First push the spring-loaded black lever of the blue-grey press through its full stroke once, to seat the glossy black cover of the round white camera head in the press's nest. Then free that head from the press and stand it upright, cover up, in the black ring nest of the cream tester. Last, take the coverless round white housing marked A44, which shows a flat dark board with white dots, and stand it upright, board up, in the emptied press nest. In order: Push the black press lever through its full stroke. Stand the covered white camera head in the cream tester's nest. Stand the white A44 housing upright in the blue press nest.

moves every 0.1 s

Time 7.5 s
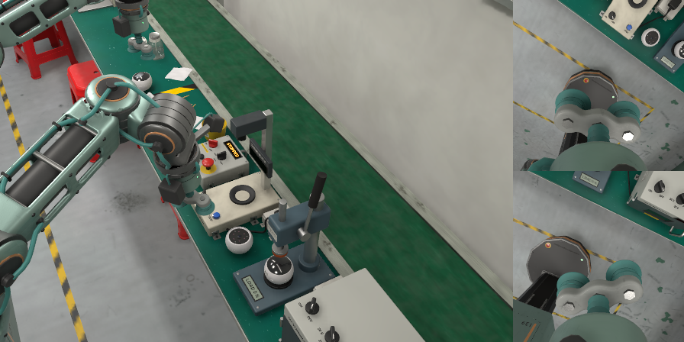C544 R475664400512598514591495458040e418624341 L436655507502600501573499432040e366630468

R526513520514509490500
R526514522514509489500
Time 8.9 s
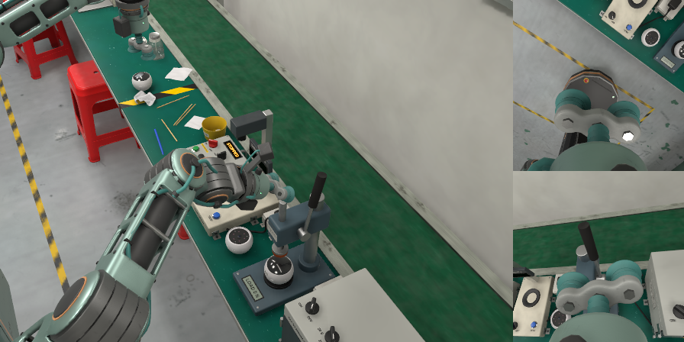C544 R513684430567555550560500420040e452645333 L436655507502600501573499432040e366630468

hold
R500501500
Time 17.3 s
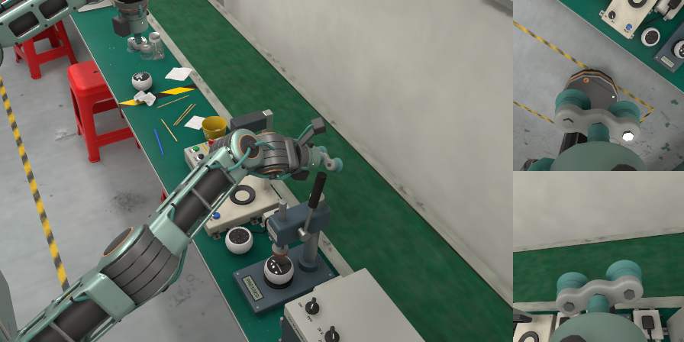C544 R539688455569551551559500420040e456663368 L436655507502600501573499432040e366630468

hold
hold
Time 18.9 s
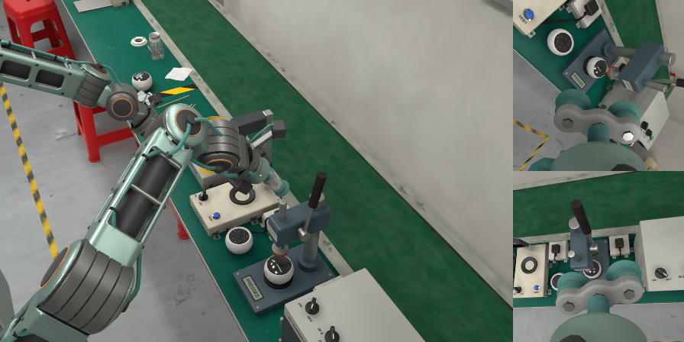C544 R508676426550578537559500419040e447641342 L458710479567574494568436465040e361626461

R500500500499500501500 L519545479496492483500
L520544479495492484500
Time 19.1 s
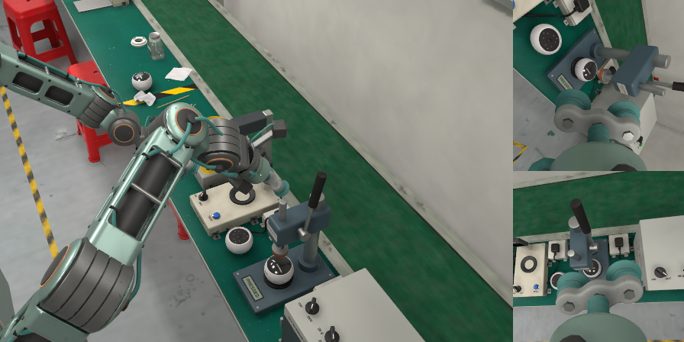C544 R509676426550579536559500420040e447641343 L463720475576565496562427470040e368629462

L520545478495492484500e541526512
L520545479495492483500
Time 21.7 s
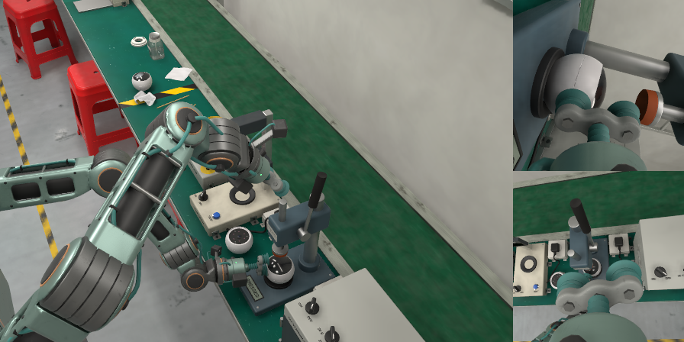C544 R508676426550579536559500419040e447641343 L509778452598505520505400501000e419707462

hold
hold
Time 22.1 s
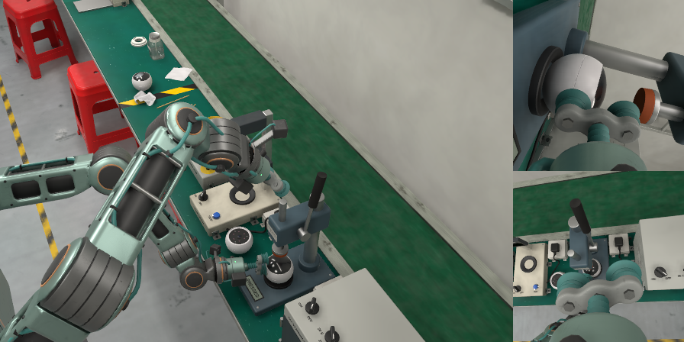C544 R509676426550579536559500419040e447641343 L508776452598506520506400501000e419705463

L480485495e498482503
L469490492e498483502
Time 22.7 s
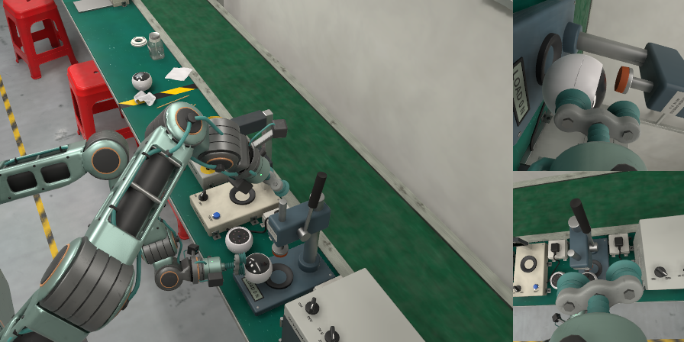C544 R509676426550579536559500419040e447641343 L494772448598505520505400501000e417696466

L500500500
hold
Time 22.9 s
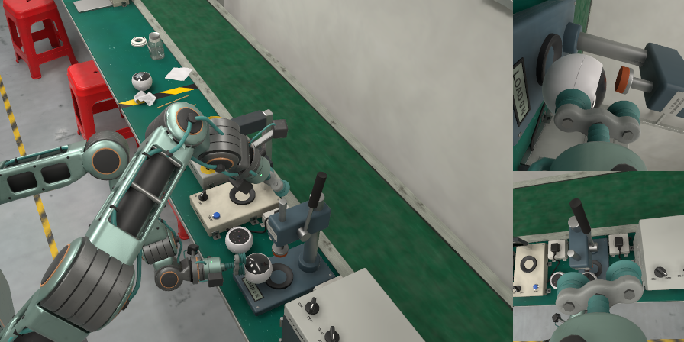C544 R509676426550579536559500419040e447641343 L494772448598505520505400501000e417696466

L500499500500500497500
hold
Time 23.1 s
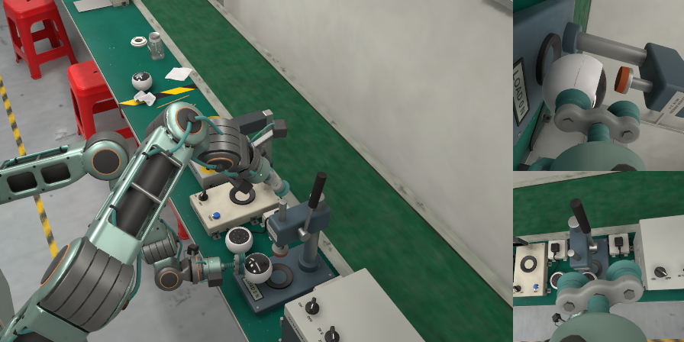C544 R509676426550579536559500419040e447641343 L494772448598505519505400501000e417696466

L499497504501500497500
L496494511501499497500
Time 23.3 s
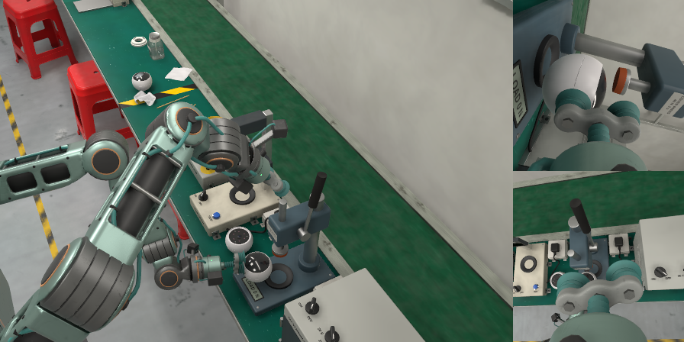C544 R509676426550579536559500419040e447641343 L494771450598504520504400501000e417696466

L491488521
L487483532500498498500
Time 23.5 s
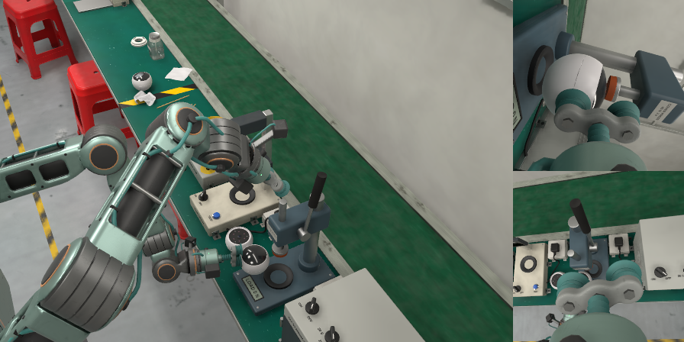C544 R509676426550579536559500419040e447641343 L491768455598504520504400501000e416692467

L485481541500497498500
L486484546500497497500
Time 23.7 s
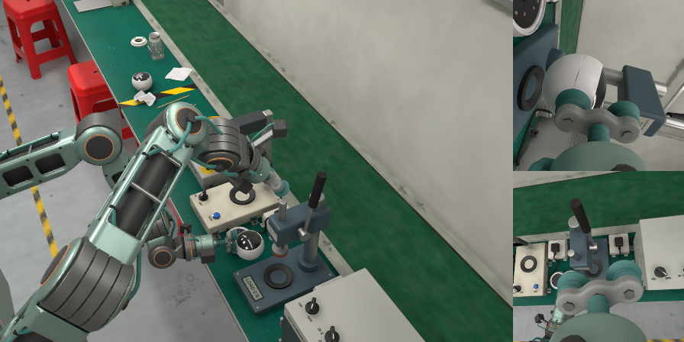C544 R508676426550579536559500419040e447641343 L488764464597504522504400501000e414686468

L488488550500497497500e495483501
L491494551501497498500
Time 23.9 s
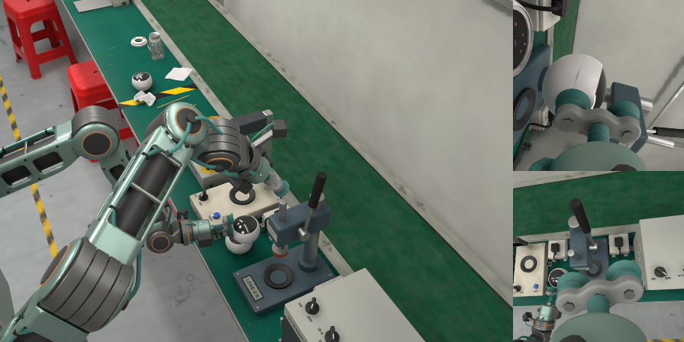C544 R509676426550579536559500419040e447641343 L486762475597504524503400501000e413682468

L492498553501497498500
L492498553
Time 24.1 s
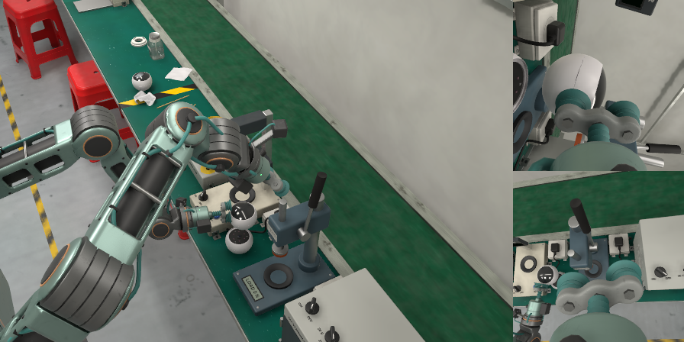C544 R509676426550579536559500419040e447641343 L484762487597503526503400501000e413681468

L491498551500498498500
L488499552500497498500e500507505
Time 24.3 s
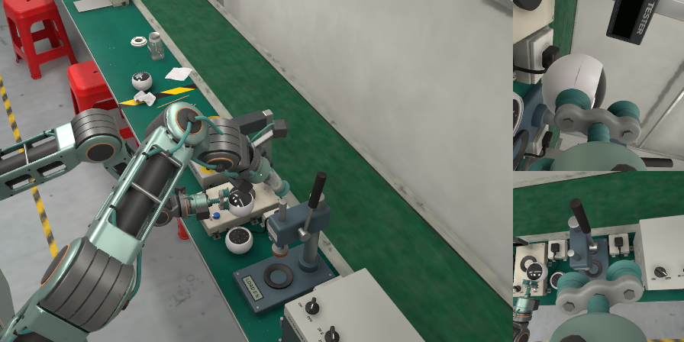C544 R509676426550579536559500419040e447641343 L482761498596504527503400501000e414682466

L484501550e501513507
L481503547e503518502
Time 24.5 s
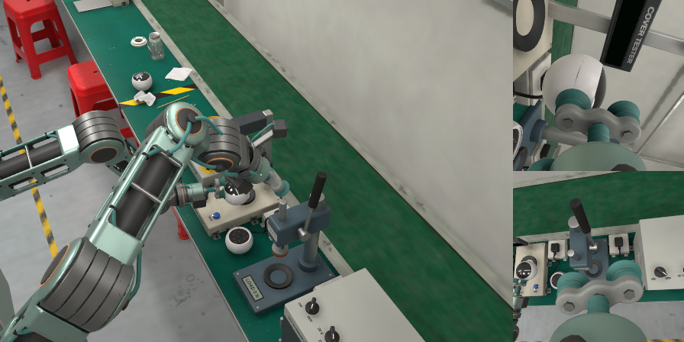C544 R508676426550579536559500419040e447641343 L478762509596504528504400502000e414685468

L482503539e504521501
L486503527e502517503
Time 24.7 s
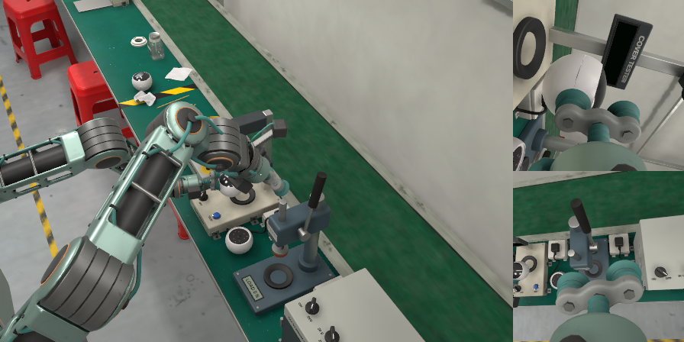C544 R509676426550579536559500419040e447641343 L475762517596504528504400501000e416689467

L492502516e500511503
L496500506e499505502
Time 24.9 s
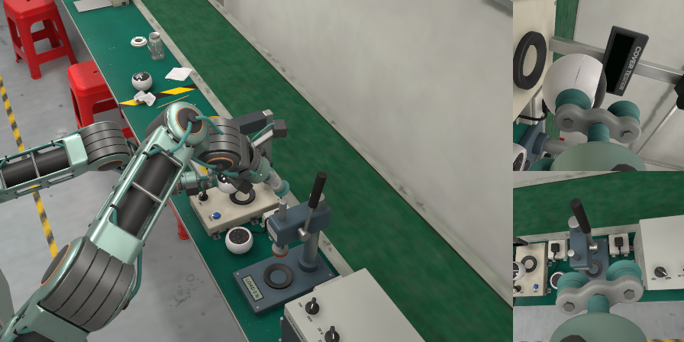C544 R509676426550579536559500419040e447641343 L473763519596504528503400501000e416691468

hold
L500499500
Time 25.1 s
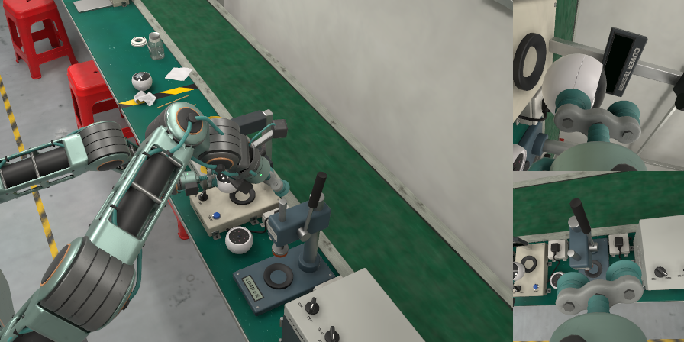C544 R509676426550579536559500419040e447641343 L473763519596504528503400501000e416691468

L500500500501500498500
L504502501
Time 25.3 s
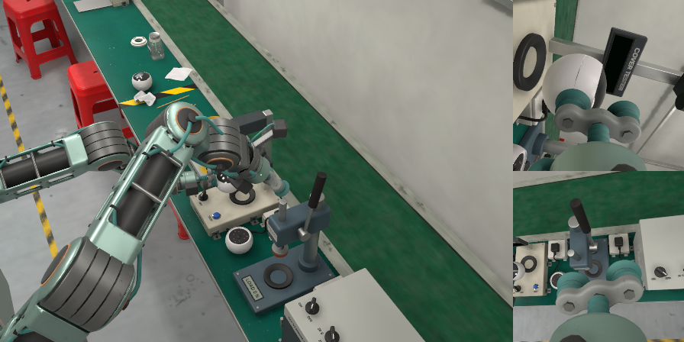C544 R509676426550579536559500419040e447641343 L473763520596503528503400501000e416692468

L511505503
L517508506
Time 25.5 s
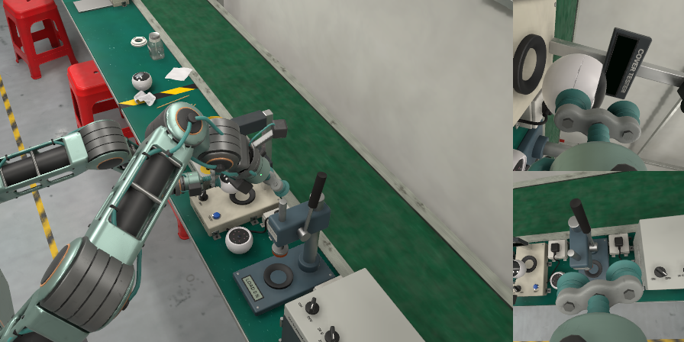C544 R508676426550579536559500419040e447641343 L476764520596503528503400501000e415692470

L521512508
L518515506
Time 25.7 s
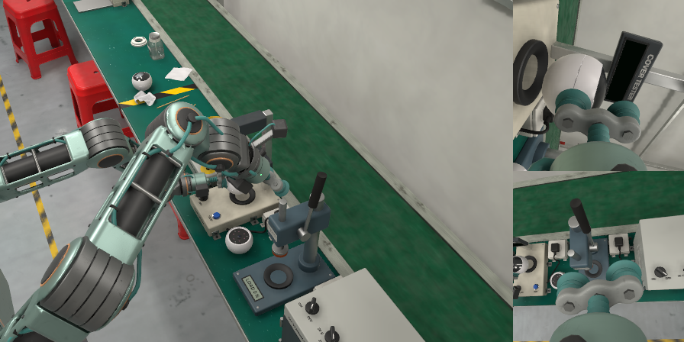C544 R508676426550579536559500419040e447641343 L480766522596503528503400501000e414694474

L509515503
L503513500
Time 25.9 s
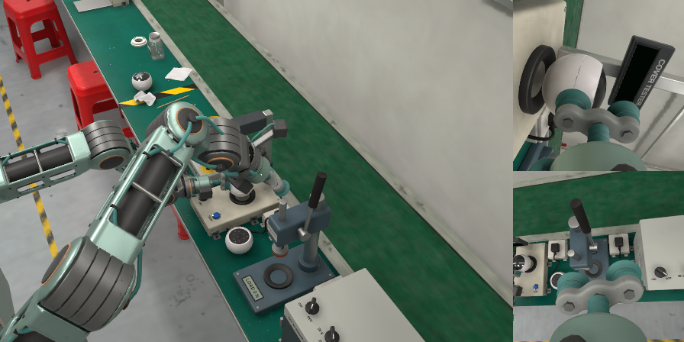C544 R509676426550579536559500419040e447641343 L482770523596503528503400501000e414698476

L501510499
L500507500
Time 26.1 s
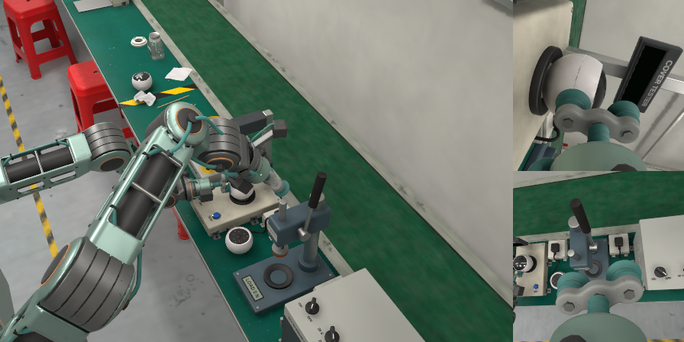C544 R509676426550579536559500419040e447641343 L483772523596503528503400501000e414700477

hold
L499500500500500500530
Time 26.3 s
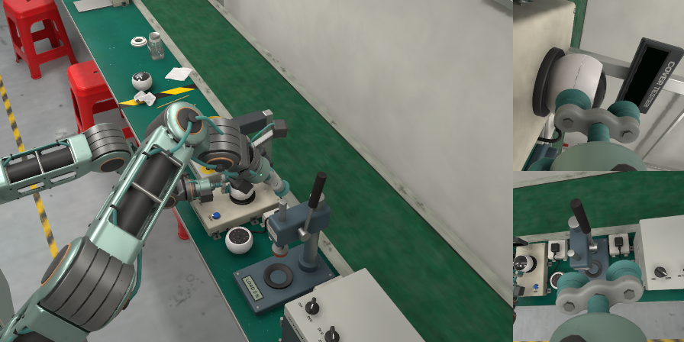C544 R509676426550579536559500419040e447641343 L483773523596504528503400501000e414700477

hold
hold
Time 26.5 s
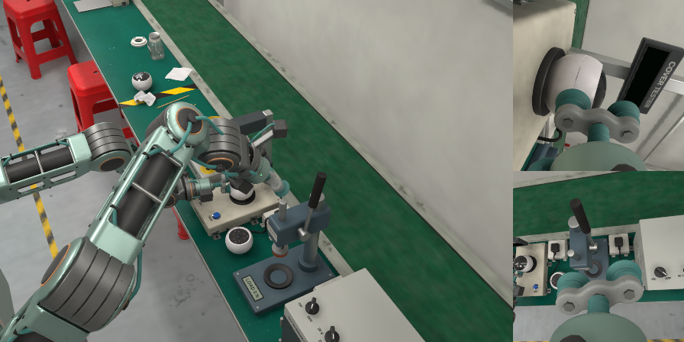C544 R509676426550579536559500419040e447641343 L482773523596505528505400501000e414700477

hold
L500500500
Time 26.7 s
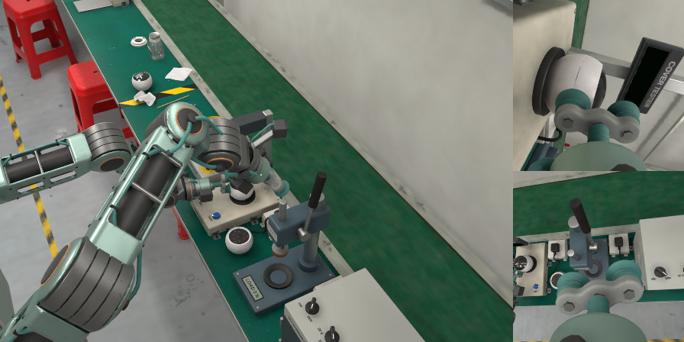C544 R509676426550579536559500419040e447641343 L482773523596505528505400501000e414700477

hold
hold
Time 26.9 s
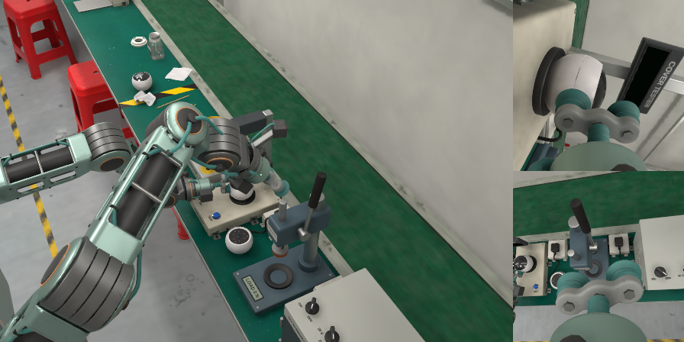C544 R508676426550579536559500419040e447641343 L482773523596505528505400501040e414700477

hold
hold
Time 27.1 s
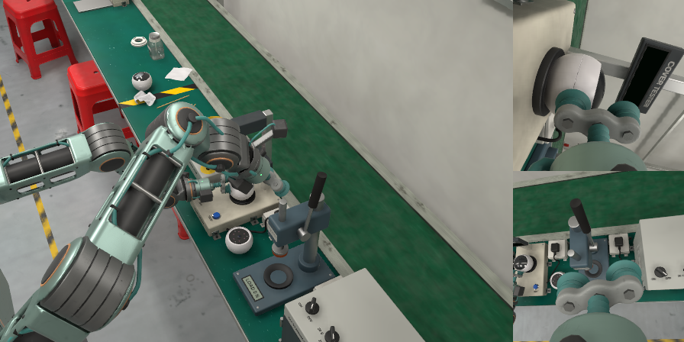C544 R509676426550579536559500419040e447641343 L482773523596504528504400501040e414700477

hold
hold
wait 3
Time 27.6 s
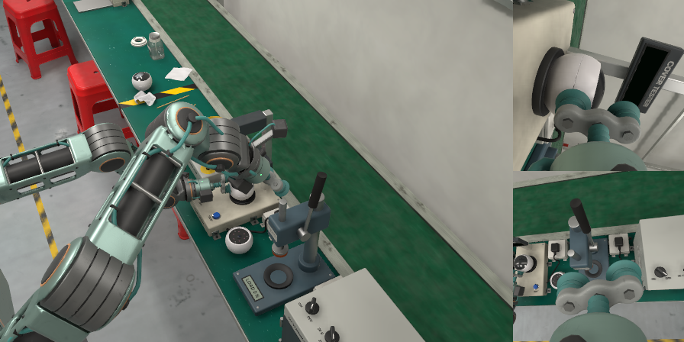C544 R509676426550579536559500419040e447641343 L482773523596503528503400501040e414700477

L492498497
L484495494
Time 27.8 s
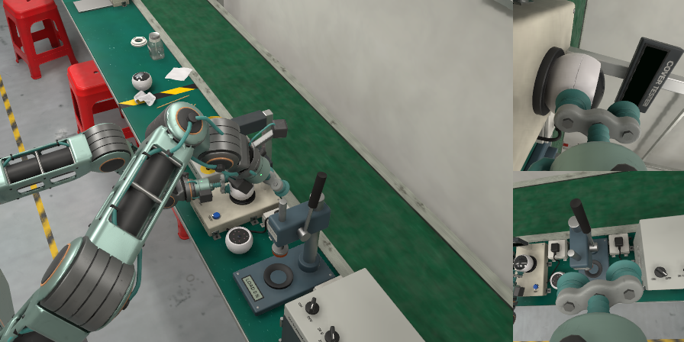C544 R509676426550579536559500419040e447641343 L481773522596504528503400501040e414700476

L477489487
L473485480
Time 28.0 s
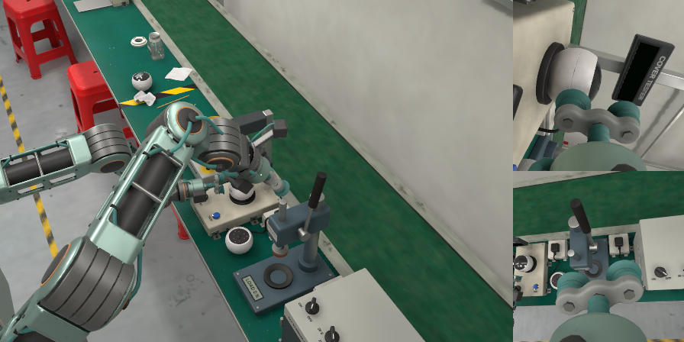C544 R509676426550579536559500419040e447641343 L476771520596504528504400501040e415697472

L475487469
L481492460
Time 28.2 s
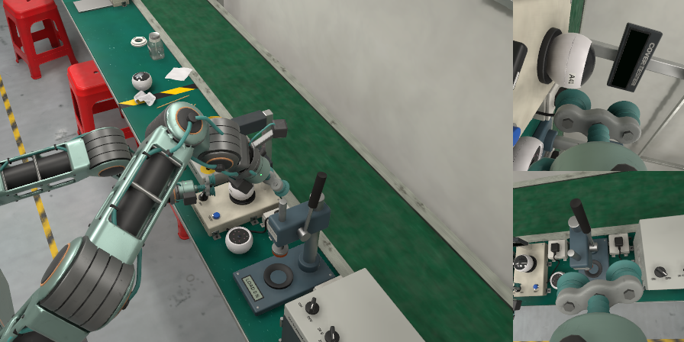C544 R509676426550579536559500419040e447641343 L472768516596504528504400501040e417694465

L488499455
L493504452
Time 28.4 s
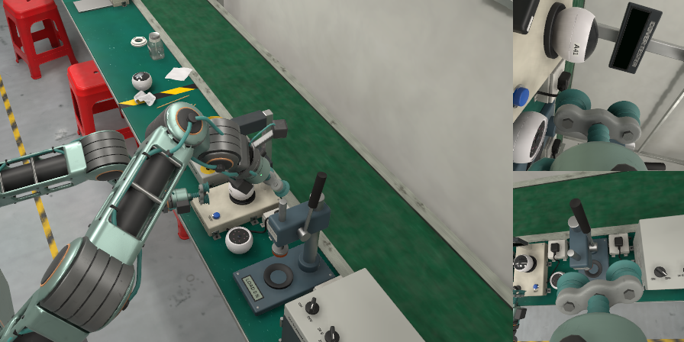C544 R509676426550579536559500419040e447641343 L468767506596504528504400501040e418691460

L496510452500499500500
L498516453
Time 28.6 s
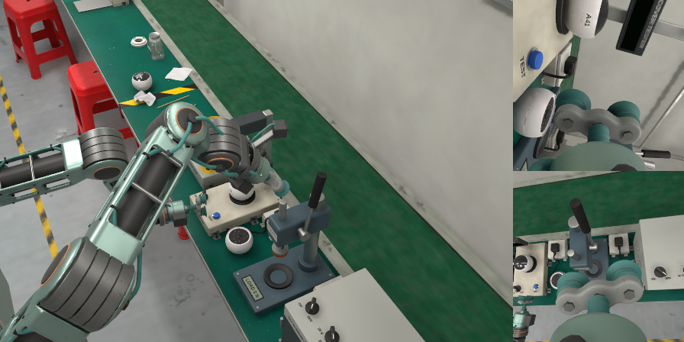C544 R509676426550579536559500419040e447641343 L466769493596504529504400501040e418689460

L500520458
L501523463
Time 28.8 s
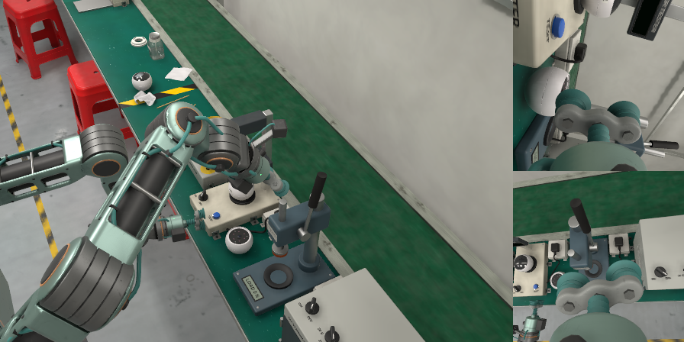C544 R508676426550579536559500419040e447641343 L466774484595504530504400501040e417691463

L501519473
L501513482
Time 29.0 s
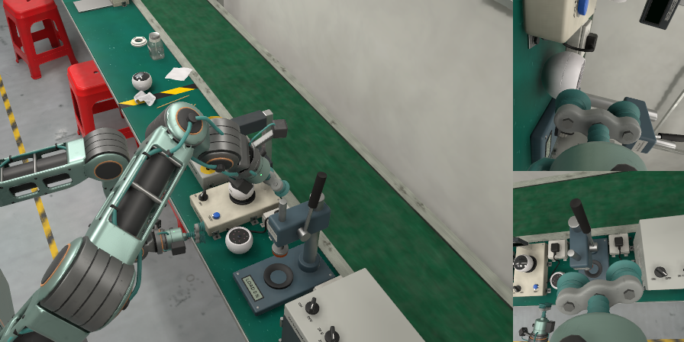C544 R509676426550579536559500419040e447641343 L466778478595504530504400501040e418695464

L501507491500500500500
L500502497
